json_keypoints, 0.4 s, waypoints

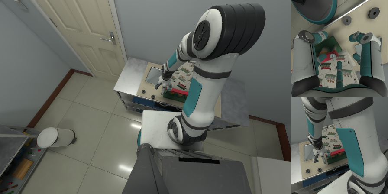R 431 66 173, 0 0 -100, 100 -10 0, 92, tips 0 -60 146, 49 -15 146, 30 41 147, -30 41 147, -49 -16 147. Base. Camera 1 191 919, 40 2 -91, 6 -100 0
{"arm": {"points": [430.5, 65.5, 293.2, 374.8, 71.0, 173.2, 486.3, 60.1, 173.2], "thumb": [0.0, -60.0, 146.5], "index": [48.9, -15.4, 146.5], "middle": [30.1, 41.5, 146.7], "ring": [-29.8, 41.3, 146.7], "little": [-48.8, -15.7, 146.7]}, "base": [0.0, 0.0, 0.000]}

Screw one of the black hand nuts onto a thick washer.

{"arm": {"points": [421.2, 88.2, 275.6, 381.3, 88.6, 155.6, 460.7, 86.7, 155.5], "thumb": [0.0, -44.2, 146.5], "index": [31.5, -9.7, 146.5], "middle": [19.1, 26.8, 146.8], "ring": [-18.7, 26.7, 146.8], "little": [-30.5, -9.9, 146.7]}}
